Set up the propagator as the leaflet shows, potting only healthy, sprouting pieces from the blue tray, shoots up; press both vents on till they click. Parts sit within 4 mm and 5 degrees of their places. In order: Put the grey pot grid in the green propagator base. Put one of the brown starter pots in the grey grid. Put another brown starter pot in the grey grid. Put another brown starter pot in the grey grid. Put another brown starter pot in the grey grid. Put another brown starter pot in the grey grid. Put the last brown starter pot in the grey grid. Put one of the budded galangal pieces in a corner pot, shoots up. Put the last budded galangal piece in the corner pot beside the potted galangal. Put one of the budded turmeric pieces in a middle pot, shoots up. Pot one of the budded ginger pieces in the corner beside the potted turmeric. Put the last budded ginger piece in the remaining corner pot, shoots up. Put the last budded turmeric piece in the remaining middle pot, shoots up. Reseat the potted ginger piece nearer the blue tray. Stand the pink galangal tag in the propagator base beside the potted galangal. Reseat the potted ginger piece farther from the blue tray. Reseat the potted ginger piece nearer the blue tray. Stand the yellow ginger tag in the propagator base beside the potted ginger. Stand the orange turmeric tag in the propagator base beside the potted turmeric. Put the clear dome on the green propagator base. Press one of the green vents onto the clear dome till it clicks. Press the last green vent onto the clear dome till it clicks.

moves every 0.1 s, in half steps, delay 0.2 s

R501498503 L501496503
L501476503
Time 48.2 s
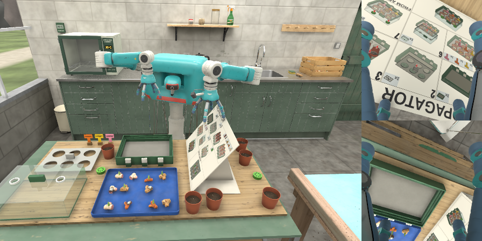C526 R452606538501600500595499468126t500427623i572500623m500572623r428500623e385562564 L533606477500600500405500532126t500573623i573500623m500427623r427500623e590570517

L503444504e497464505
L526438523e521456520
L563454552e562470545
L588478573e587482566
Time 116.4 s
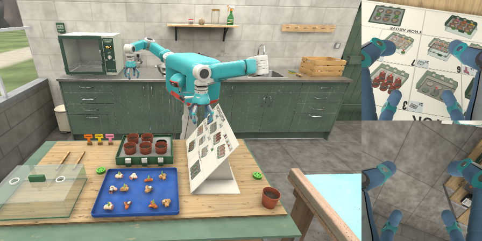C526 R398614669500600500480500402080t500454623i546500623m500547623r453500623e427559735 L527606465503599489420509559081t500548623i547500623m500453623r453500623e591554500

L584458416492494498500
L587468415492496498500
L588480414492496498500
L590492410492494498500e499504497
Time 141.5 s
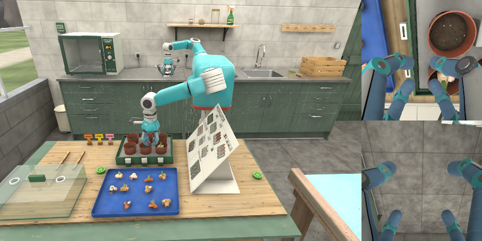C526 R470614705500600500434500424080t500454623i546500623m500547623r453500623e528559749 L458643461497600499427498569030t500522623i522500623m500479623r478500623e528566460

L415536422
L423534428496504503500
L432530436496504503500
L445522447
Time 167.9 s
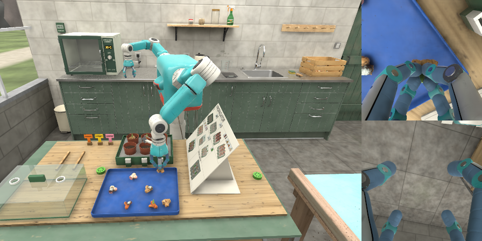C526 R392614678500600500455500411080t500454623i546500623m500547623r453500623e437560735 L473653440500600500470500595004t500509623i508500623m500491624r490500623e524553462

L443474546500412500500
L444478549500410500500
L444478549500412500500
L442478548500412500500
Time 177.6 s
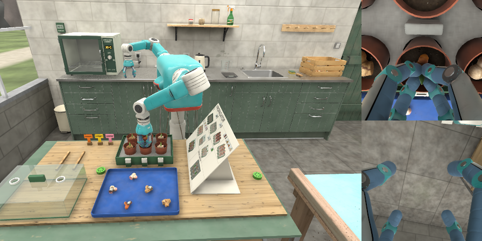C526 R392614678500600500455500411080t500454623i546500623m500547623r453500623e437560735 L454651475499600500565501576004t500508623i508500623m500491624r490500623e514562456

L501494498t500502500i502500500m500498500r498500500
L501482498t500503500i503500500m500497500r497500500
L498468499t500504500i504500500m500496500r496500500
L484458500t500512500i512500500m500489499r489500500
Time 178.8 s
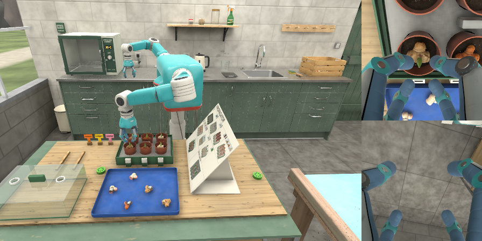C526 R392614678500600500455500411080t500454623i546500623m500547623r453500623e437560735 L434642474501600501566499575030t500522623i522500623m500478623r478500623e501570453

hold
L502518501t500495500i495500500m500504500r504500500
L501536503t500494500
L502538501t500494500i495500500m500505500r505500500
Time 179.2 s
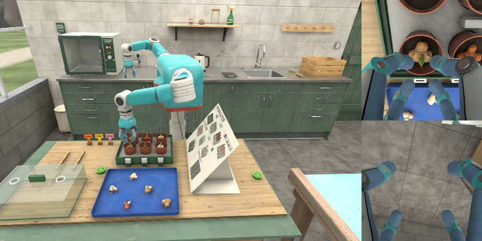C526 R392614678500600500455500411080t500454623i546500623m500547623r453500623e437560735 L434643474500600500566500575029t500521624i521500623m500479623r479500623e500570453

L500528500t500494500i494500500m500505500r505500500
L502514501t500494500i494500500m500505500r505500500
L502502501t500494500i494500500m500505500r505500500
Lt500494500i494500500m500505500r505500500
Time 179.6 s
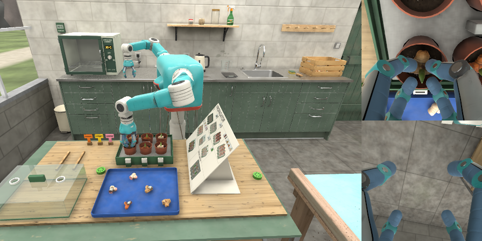C526 R392614678500600500455500411080t500454623i546500623m500547623r453500623e437560735 L434650474500600500566499575015t500513624i515500624m500484623r484500623e499574452

Lt500494500i494500500m500505500r505500500
Lt500494500i494500500m500505500r505500500
Lt500499499i493500499m500501500r505500500
Lt500497498i496500498m500503498r502500499
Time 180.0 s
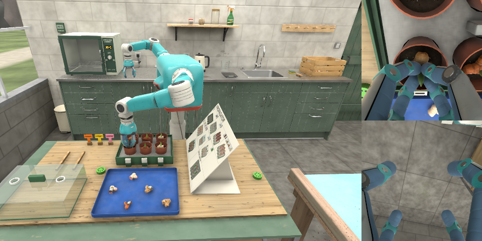C526 R392614678500600500455500411080t500454623i546500623m500547623r453500623e437560735 L434650474500600500566499575006t500508624i509500624m500488624r489500624e499574452

Lt500494496i493500495m500507496r506500496
Lt500494497
Li494500496
L500494500i494500497
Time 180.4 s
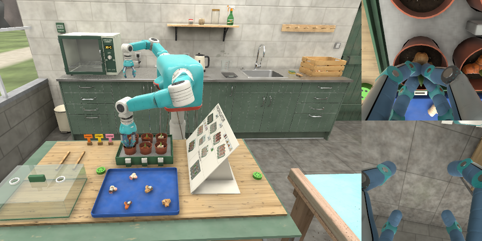C526 R392614678500600500455500411080t500454623i546500623m500547623r453500623e437560735 L434650474500600500566499575004t500507623i508500623m500489623r490500623e499574452

L500476500
L500458500
L499464497
L497484496500502500500
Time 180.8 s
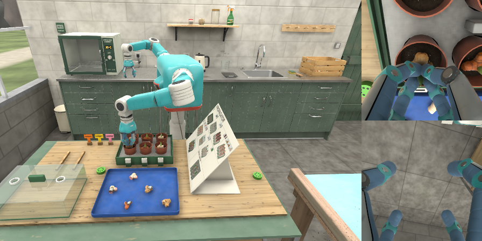C526 R392614678500600500455500411080t500454623i546500623m500547623r453500623e437560735 L434646474500600500566500575004t500507623i508500623m500489623r490500623e500572453

L497494496
hold
hold
hold
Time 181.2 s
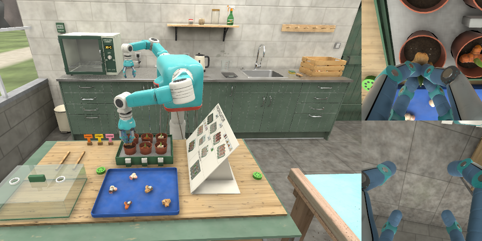C526 R392614678500600500455500411080t500454623i546500623m500547623r453500623e437560735 L434644473500600500567500575004t500507623i508500623m500489623r490500623e500571453

L502514501
L504532502500502500500
L505532503
L505522503
L504510502
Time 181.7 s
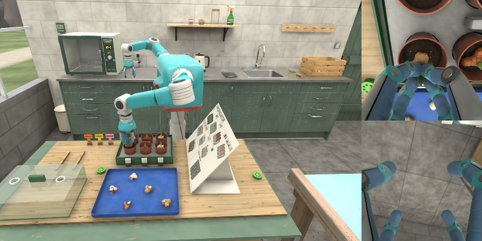C526 R392614678500600500455500411080t500454623i546500623m500547623r453500623e437560735 L434648474500600500567499574004t500507623i508500623m500489623r490500623e499573453

hold
hold
L502500501t500497499i496499498m500505498r504499498
L502498501t500499499i499500499m500502499r501500499
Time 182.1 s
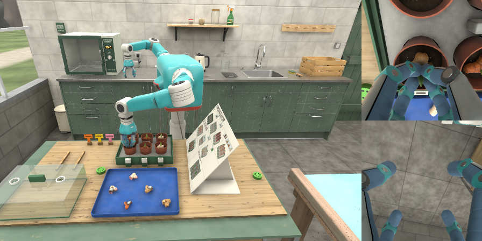C526 R392614678500600500455500411080t500454623i546500623m500547623r453500623e437560735 L434650474500600500567500574004t500507623i508500623m500489623r490500623e499574452

Lt500501500i501500500m500499500r499500500
L500494500t500502500i502500500m500498500r498500500
L500482500t500503500i503500500m500496500r497500500
L500468500t500504500i504500500m500496500r496500500
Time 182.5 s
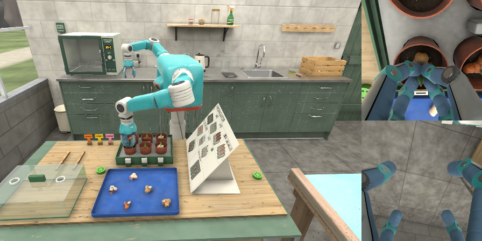C526 R392614678500600500455500411080t500454623i546500623m500547623r453500623e437560735 L434650474500600500567500574007t500508624i509500624m500488624r489500623e499574452

L502454501t500513500i512500500m500489500r488500500
L502448501m500492500r491500500
L503466499m500495500
L500488500
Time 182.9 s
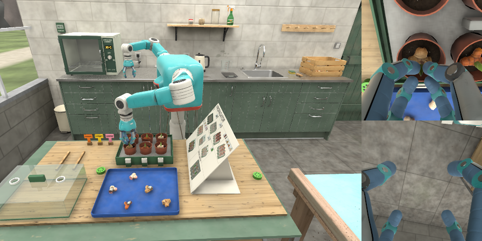C526 R392614678500600500455500411080t500454623i546500623m500547623r453500623e437560735 L434643474500600500567500574021t500516624i516500623m500481623r482500623e501570453

hold
L500498500
L498498504
L479500518
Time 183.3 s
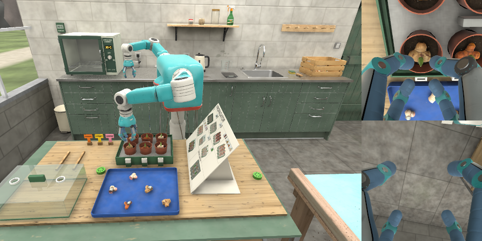C526 R392614678500600500455500411080t500454623i546500623m500547623r453500623e437560735 L434640474500600500567500574030t500522624i522500623m500478623r478500623e501570453

L456506540
L434510558e416542504
L419510570
L416510575
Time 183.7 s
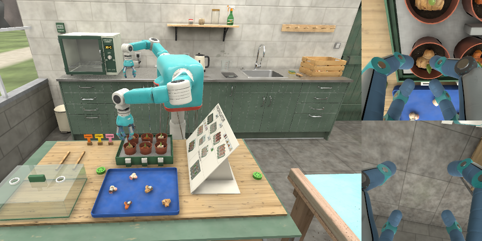C526 R392614678500600500455500411080t500454623i546500623m500547623r453500623e437560735 L427641480500600501567499574030t500522624i522500624m500478623r478500623e490576453

L419512574499498502500
L423512570
L429510564
L446506548
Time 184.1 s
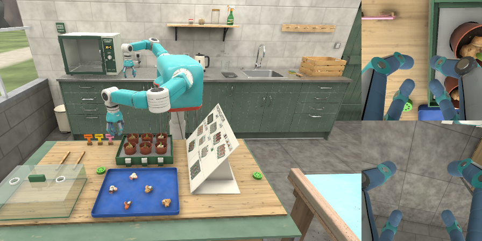C526 R392614678500600500455500411080t500454623i546500623m500547623r453500623e437560735 L409644496500600500567500575030t500522624i522500624m500478623r478500623e467586459

L466504534
L484500516
hold
L500498500500500500500
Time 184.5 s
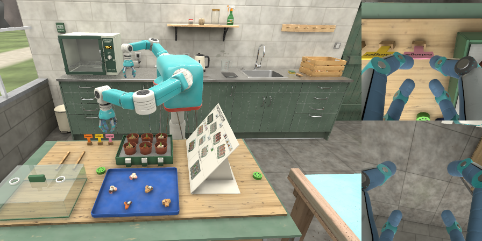C526 R392614678500600500455500411080t500454623i546500623m500547623r453500623e437560735 L398646505500600500566500575030t500522624i522500624m500478623r478500623e457589465

hold
hold
L503520499t500494500i495500500m500505500r504500501
L504542497i494500500r505500501
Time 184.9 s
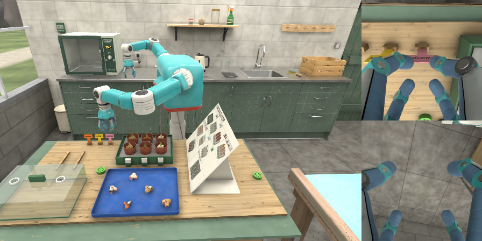C526 R392614678500600500455500411080t500454623i546500623m500547623r453500623e437560735 L397646505500600500566500575030t500522624i522500624m500478623r478500623e457589465

L504546497t500494500m500506500r505500500
L503534499t500494499i494500499m500506499r507500499
L503518499t500494499i494500499m500506499r507500499
Lt500494500i494500500m500506500
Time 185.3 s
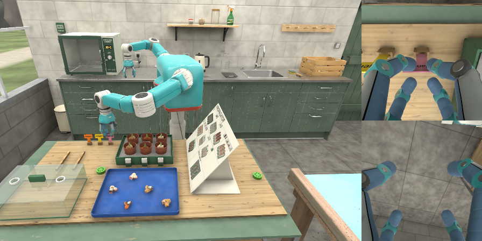C526 R392614678500600500455500411080t500454623i546500623m500547623r453500623e437560735 L398655505500600500566500575019t500516624i517500624m500483624r482500624e458593466

L502498501t500495500i495500500r505500500
Lt500495500i495500500m500505500r505500500
Lt500495500i494500500m500506500r505500500
Lt500500499i495500500m500506500r501500500
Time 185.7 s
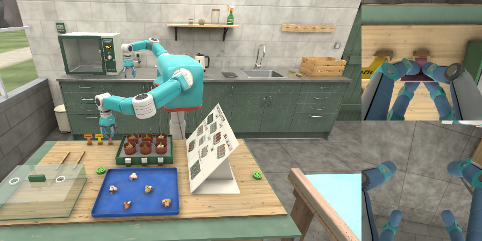C526 R392614678500600500455500411080t500454623i546500623m500547623r453500623e437560735 L398656505500600500566500575006t500509623i511500623m500489623r489500623e458594466

Lt500498498i497500498m500503498r503500498
Lt500494496i492500495m500507495r509500495
Lt500490495i488500492m500512492r513500493
Lt500489495i487500492m500513492r514500493
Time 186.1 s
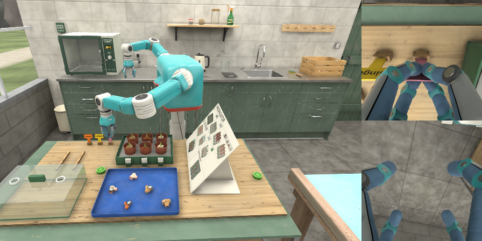C526 R392614678500600500455500411080t500454623i546500623m500547623r453500623e437560735 L398656505500600500566500575004t500508623i509500624m500491624r490500623e458594466

Lt500490495r513500493
Lt500491495
hold
L500492500
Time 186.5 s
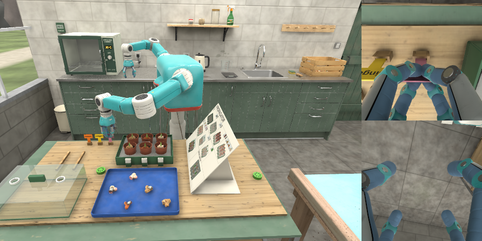C526 R392614678500600500455500411080t500454623i546500623m500547623r453500623e437560735 L398656505500600500566500575001t500507623i508500623m500492623r492500623e458594466

L502484501
L502480501
L501474498499498502500
L505456496499486502500
L514438492500472500500
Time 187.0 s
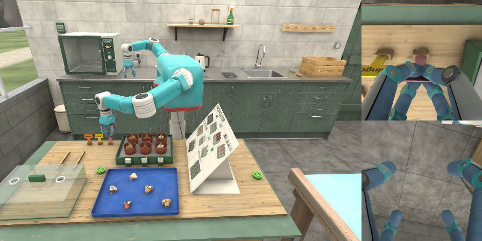C526 R392614678500600500455500411080t500454623i546500623m500547623r453500623e437560735 L398654505500600500566500575001t500507623i507500623m500492623r492500623e458592465

L536436481501446498500
L559440466498422499500
L575454454498412499500
L581466451500410500500
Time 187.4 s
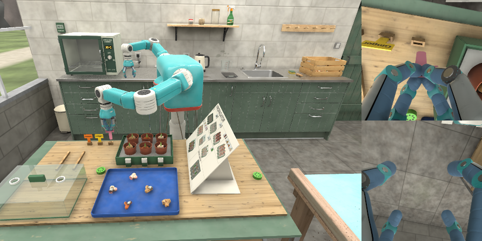C526 R391614678500600500455500411080t500454623i546500623m500547623r453500623e437560735 L403641502500600500540500592001t500507623i507500623m500492623r492500623e465585460

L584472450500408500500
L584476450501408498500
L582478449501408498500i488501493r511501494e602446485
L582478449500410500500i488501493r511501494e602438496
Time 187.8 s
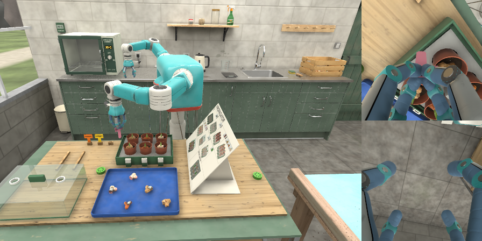C526 R392614678500600500455500411080t500454623i546500623m500547623r453500623e437560735 L421634491500600499473501596001t500507623i507500623m500492623r492500623e486576454

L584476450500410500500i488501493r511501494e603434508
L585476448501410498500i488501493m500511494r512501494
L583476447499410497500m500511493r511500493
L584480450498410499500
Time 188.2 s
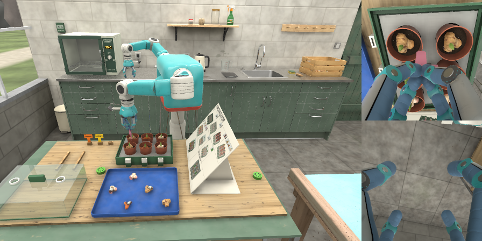C526 R392614678500600500455500411080t500454623i546500623m500547623r453500623e437559735 L439630480500600500418500557000t500506622i506500622m500494622r494500622e508561455

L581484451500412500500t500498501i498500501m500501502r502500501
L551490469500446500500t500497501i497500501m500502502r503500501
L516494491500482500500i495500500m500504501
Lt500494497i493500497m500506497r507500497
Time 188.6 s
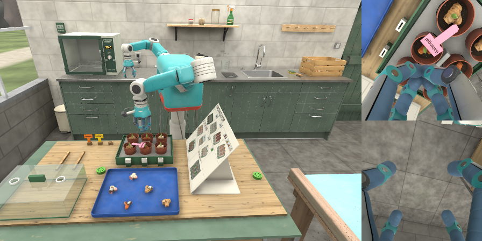C526 R392614678500600500455500411080t500454623i546500623m500547623r453500623e437559735 L457626469500600500400500495001t500507624i508500624m500493623r492500624e525548464

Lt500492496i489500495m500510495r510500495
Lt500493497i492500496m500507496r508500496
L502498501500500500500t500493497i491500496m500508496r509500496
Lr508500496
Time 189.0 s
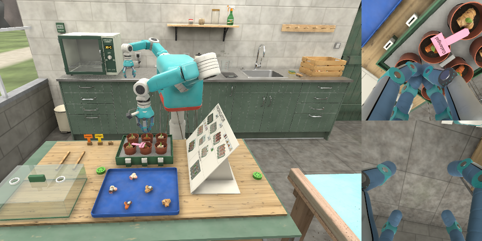C526 R392614678500600500455500411080t500454623i546500623m500547623r453500623e437559735 L457626469500600500400500492000t500506625i507500625m500493624r492500625e525548464

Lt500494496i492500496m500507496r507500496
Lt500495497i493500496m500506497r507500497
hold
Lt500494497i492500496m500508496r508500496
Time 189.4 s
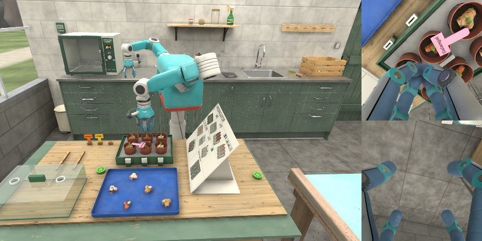C526 R392614678500600500455500411080t500454623i546500623m500547623r453500623e437559735 L457626469500600500400500492000t500506625i507500625m500493624r492500625e525548464

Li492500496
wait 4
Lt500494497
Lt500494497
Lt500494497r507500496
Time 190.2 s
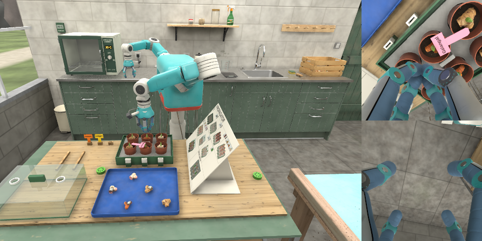C526 R392614678500600500455500411080t500454623i546500623m500547623r453500623e437559735 L457626469500600500400500492000t500506625i508500625m500493624r493500625e525548464

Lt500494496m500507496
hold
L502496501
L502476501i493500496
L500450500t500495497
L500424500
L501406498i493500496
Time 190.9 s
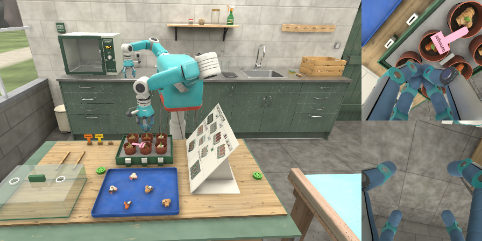C526 R392614678500600500455500411080t500454623i546500623m500547623r453500623e437559735 L457621469500600500400500492000t500506624i507500625m500493624r493500624e526547465

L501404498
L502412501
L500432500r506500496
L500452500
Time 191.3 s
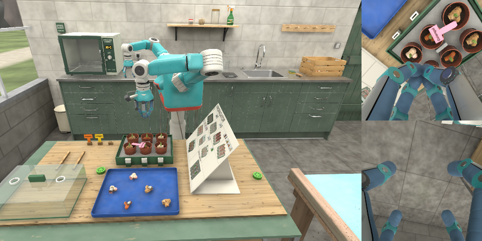C526 R392614678500600500455500411080t500454623i546500623m500547623r453500623e437559735 L457601469500600500400500492000t500506624i508500624m500493624r493500624e529545468

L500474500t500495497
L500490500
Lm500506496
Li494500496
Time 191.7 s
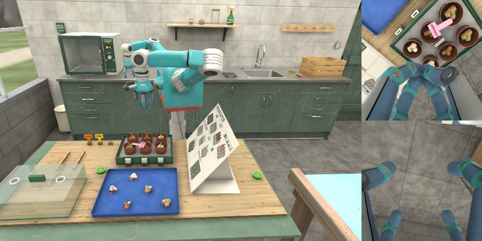C526 R392614678500600500455500411080t500454623i546500623m500547623r453500623e437559735 L457595469500600500400500492000t500506624i508500624m500494624r492500624e529545468

hold
Lr506500497 B506500495
B520500485
Li494500497 B534499472
R487504500 B544499463
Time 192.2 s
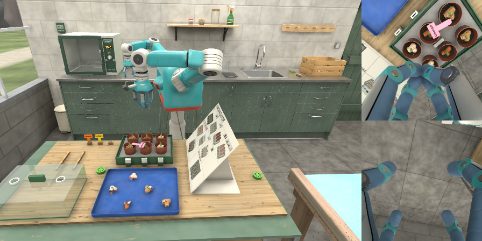C526 R391613679499600500453500412080t500454623i546500623m500547623r453500623e435559735 L453595469499600500400499493000t500506624i508500624m500493623r492500624e523545466

L488500500t500496497 B551500457
B553499454
B551498458
B542497467
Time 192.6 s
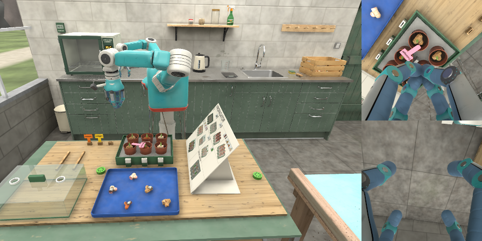C526 R378614686500600501444500417080t500454623i546500623m500547623r453500623e430559736 L415595470500600500400500505000t500507623i508500624m500493623r492500624e486545459

B529497478
L510496499 B515496496
R511492497 L517494498 B510495508
Lr505500497 B517495506
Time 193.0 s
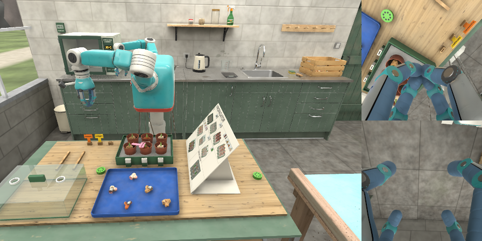C526 R371614692500600500437500422080t500454623i546500623m500547623r453500623e429559737 L391595473501600500401501513000t500507623i508500624m500493623r492500624e462545457

B529495506
B541497513
B549498516
R501498498 L499498497 B556499517
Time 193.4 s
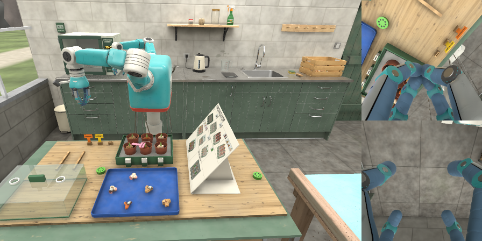C526 R361614693500600500436500423080t500454623i546500623m500547623r453500623e418559738 L378595475500600500401500515000t500507623i508500624m500493623r492500623e448545457

Lm500505497 B560499517
B560500516
B559501516
B554501514
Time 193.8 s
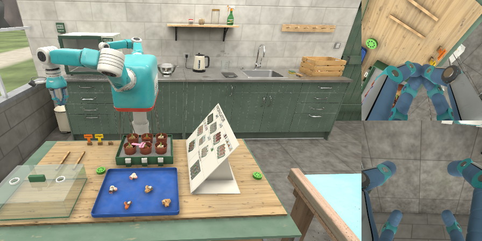C526 R335614693500600500436500423080t500454623i546500623m500547623r453500623e392559738 L353595474500600500401500514000t500507623i508500624m500493623r492500623e423545457

Li495500497 B546502511
B535502510
B523502507
hold
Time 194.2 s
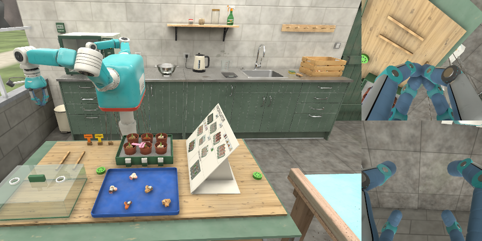C526 R313614691500600500438500422080t500454623i546500623m500547623r453500623e370559737 L335595473500600500401500512000t500507623i508500623m500493623r492500623e406545457

B497503508
B485503515
B473503526
R504496500 L507496499 B463503539
